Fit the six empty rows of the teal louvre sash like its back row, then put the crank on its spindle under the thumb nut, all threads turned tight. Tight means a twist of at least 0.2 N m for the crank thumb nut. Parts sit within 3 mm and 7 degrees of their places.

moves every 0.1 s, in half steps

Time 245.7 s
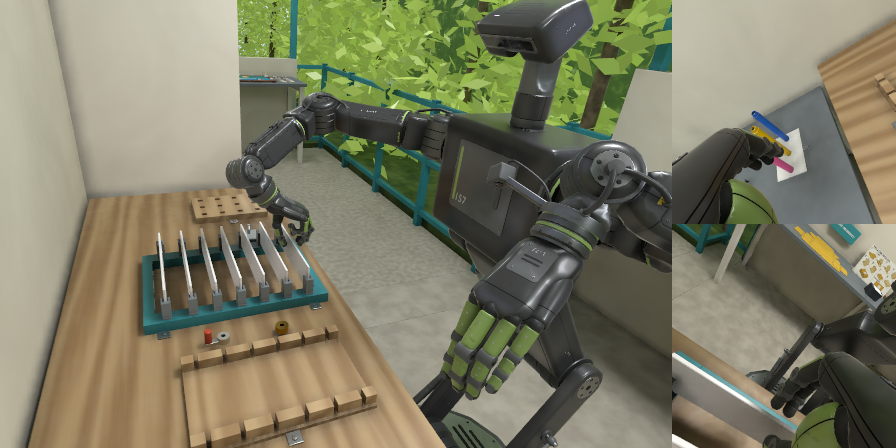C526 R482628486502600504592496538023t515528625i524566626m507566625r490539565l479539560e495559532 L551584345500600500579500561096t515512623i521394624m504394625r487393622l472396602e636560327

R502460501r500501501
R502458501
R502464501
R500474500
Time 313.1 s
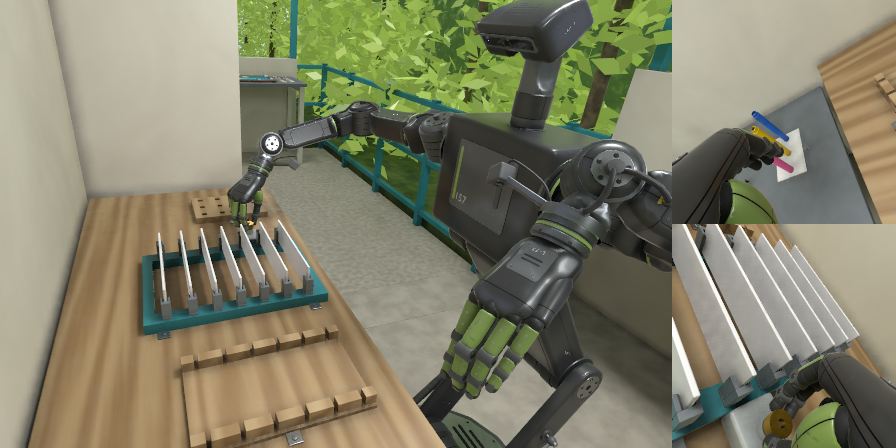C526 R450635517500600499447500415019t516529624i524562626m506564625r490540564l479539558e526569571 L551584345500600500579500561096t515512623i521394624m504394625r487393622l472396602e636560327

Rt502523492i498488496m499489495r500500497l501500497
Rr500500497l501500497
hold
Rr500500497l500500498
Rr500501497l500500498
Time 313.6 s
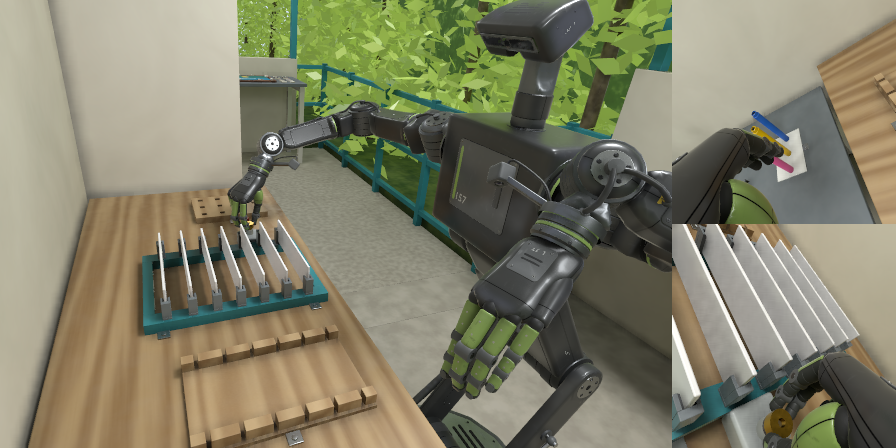C526 R450635517500600499447500415018t516530624i524562625m505563625r490540560l479539555e527569571 L551584345500600500579500561096t515512623i521394624m504394625r487393622l472396602e636560327

R500500500500508500500
R500500500500524500500t501522493r500501498l500501498
R500500500501536498500
R499500502500538500500t502524491i498488495r500501498
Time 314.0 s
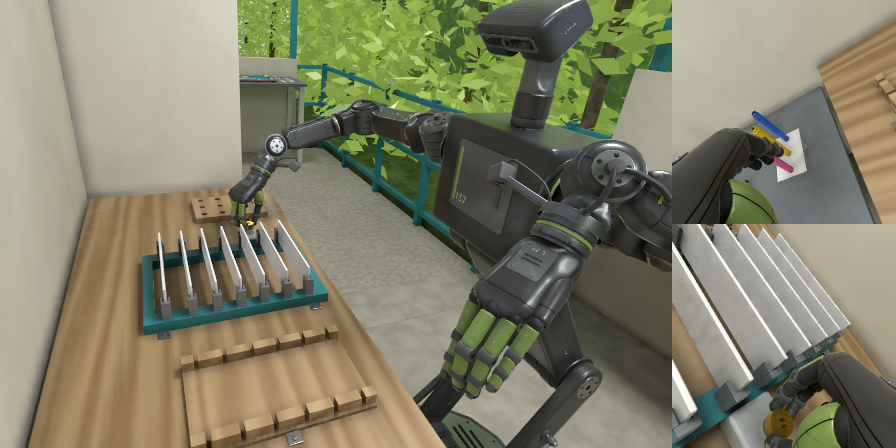C526 R450635517501600499435500424018t513529624i524562625m506563625r490541558l479540552e528568572 L551584345500600500579500561096t515512623i521394624m504394625r487393622l472396602e636560327

R499500502500540500500t504524491m500489495l500501499
R498500503500540500500t506527490i498487495m500487494r499501499
R497500505500540500500t509530488i497487495m500485493r499501499l500501499
R497500505500540500500t511531487i497486495m499484493r499502499l500501499
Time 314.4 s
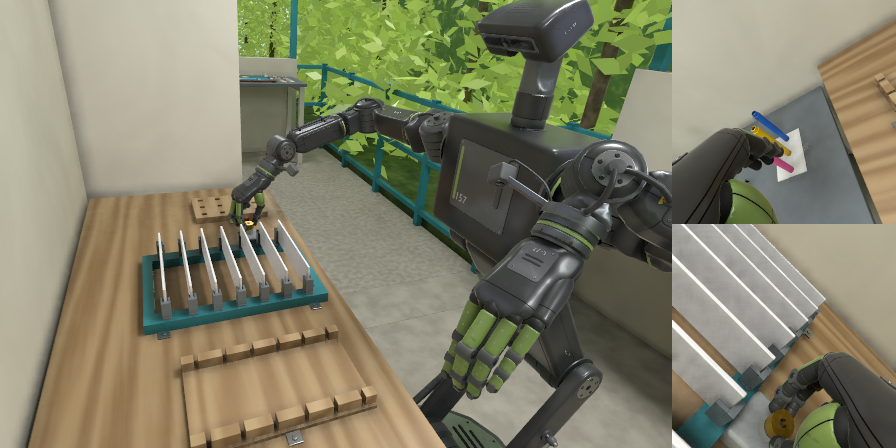C526 R450635516501600499416500446016t509530623i524560624m506564625r490542556l478541551e530567573 L551584345500600500579500561096t515512623i521394624m504394625r487393622l472396602e636560327

R498500506502540501500
R498502506503540499500t513531487
R498502506501540498500
R497502508501542498500t515531487m500483492
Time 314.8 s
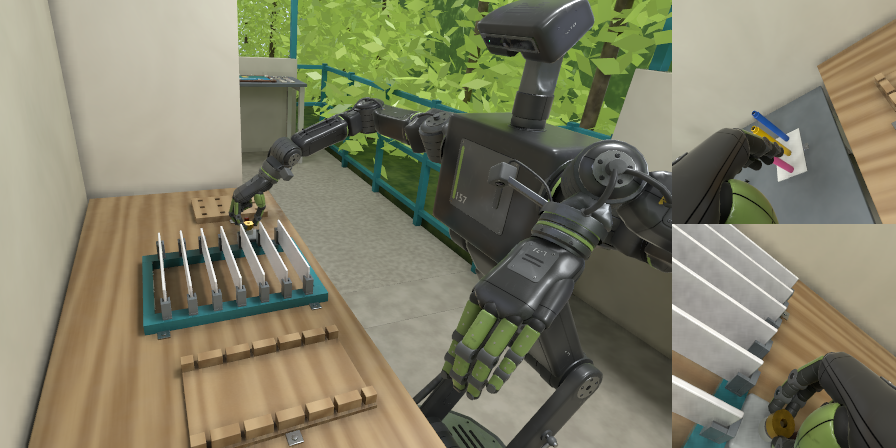C526 R450635516500600499404500471016t507531623i525560625m505564625r490543556l478542551e530567573 L551584345500600500579500561096t515512623i521394624m504394625r487393622l472396602e636560327

R497502508503534499500
R498500506502518501500t517531487i496486494
hold
Rt516531487i496483493m499487494
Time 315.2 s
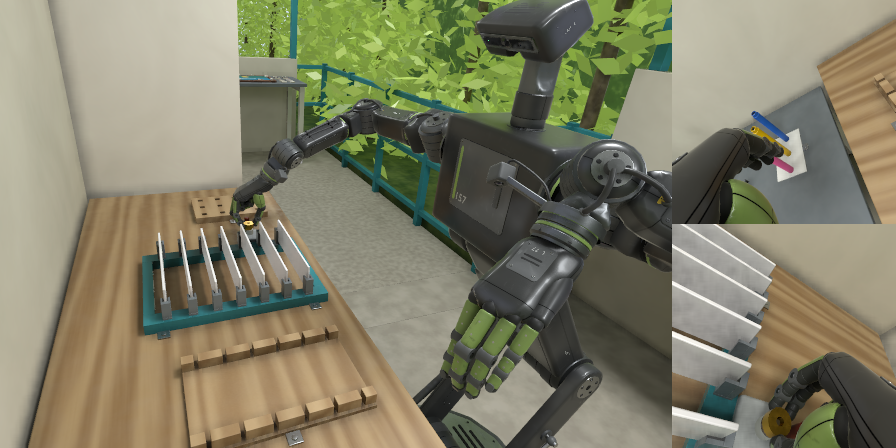C526 R449635517499600499401499486015t510531623i525562625m506561624r490543556l478542551e529568573 L551584345500600500579500561096t515512623i521394624m504394625r487393622l472396602e636560327

hold
Rt509516495i497491497m499493497
Rt499500500i500499500m501500500
Rt500498500i500502500m501502500
Rt500496500i500504500m501504500
Rt503491500i500509500m500509500r500499502l500499501
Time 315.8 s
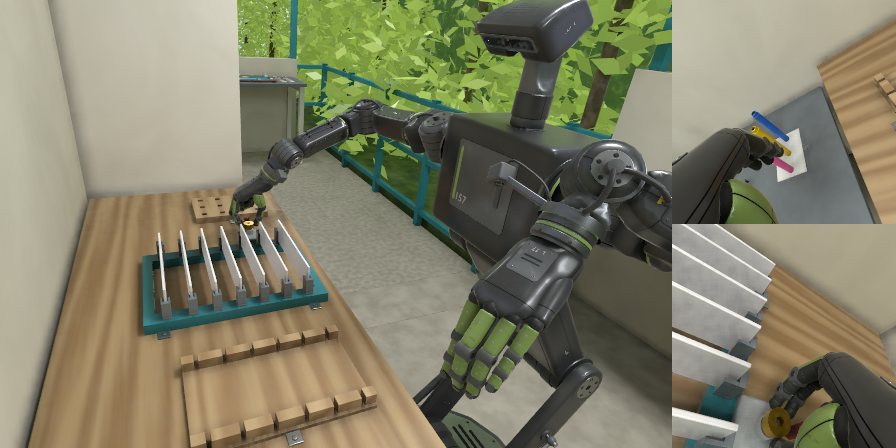C526 R449635517500600499401500486022t509528623i525566625m507565624r490543556l478542551e529568572 L551584345500600500579500561096t515512623i521394624m504394625r487393622l472396602e636560327

Rt505491501i499509500m499510501r501496503l501497503
Rt505495501i499505500m499506501r500499505l500499504
Ri499501500r500499504l501499503
R500500500500486500500t502501500m500499500r500502505l501500506
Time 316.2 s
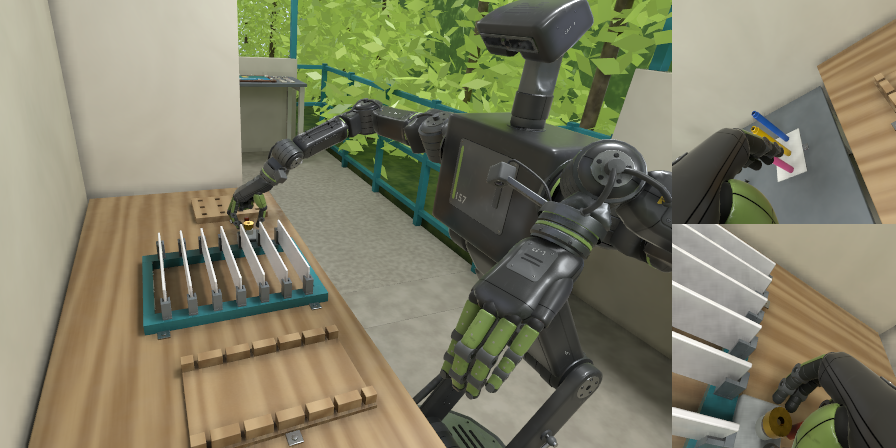C526 R449635517500600499401500485036t514521624i524572625m506572625r490541561l478540555e529568572 L551584345500600500579500561096t515512623i521394624m504394625r487393622l472396602e636560327

R501500498500464500500r500499505
R501498498500448500500r500499504
R501498498500442500500
R500498500500442500500r500500501
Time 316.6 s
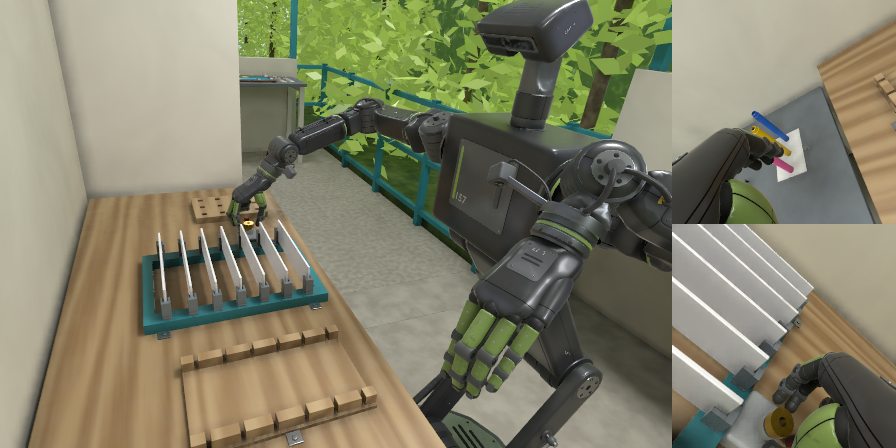C526 R450636517501600500414500449035t515522624i524572626m506572625r490540565l479539559e530567573 L551584345500600500579500561096t515512623i521394624m504394625r487393622l472396602e636560327

R500498500500442500500
R503498499499442502500
R503498499499442502500
R501498498500454500500
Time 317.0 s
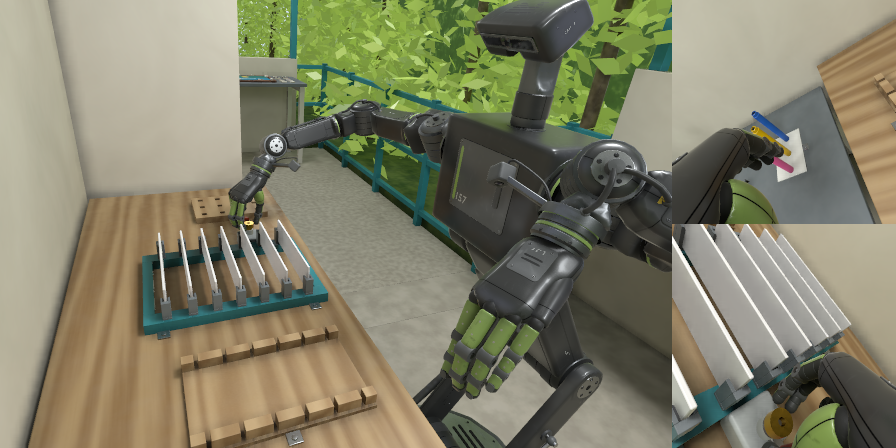C526 R450635517501600499442500418035t515522624i524572626m506572625r490540566l479539559e528569572 L551584345500600500579500561096t515512623i521394624m504394625r487393622l472396602e636560327

R501498498500476500500
hold
hold
hold
Rt500504500i500494500m500495500
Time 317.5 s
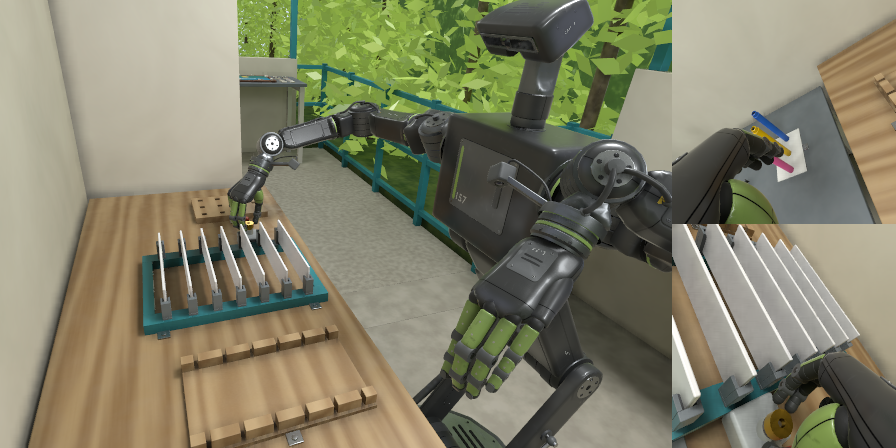C526 R450635517501600500447500415035t515522624i524572626m506572625r490540566l479539559e527569571 L551584345500600500579500561096t515512623i521394624m504394625r487393622l472396602e636560327

hold
Rt500504500i500494500m500495500
Rt500504500i500494500m500495500
Ri500494500m500495500
